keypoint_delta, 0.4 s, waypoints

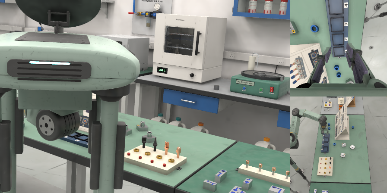R -241 436 1588, 0 100 0, -60 0 -80, 44. Base. Camera 584, 1 22 98, 100 -7 0

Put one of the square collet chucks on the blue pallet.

R363527557481500509516500490 B500500500
